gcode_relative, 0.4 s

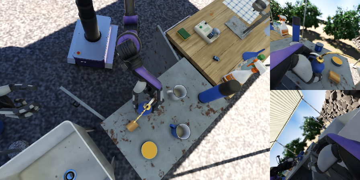R 976 -27 967, -32 95 0, 95 32 0, 66, tips 27 35 217, 36 128 219, 7 128 219, -22 129 213, -36 66 95. L 963 587 958, 75 -2 -66, -2 -100 1, 69, tips 26 -32 218, 41 -127 219, 11 -127 219, -18 -75 98, -39 -73 89. Camera 1107 442 1710, -30 10 -95, -8 99 13

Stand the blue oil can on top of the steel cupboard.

T1 G91 G1 X0.0 Y0.0 Z0.0 A0.0 B0.0 C0.0 S66.1
T2 G91 G1 X-0.5 Y0.5 Z-4.5 A0.0 B0.0 C0.0 S54.0
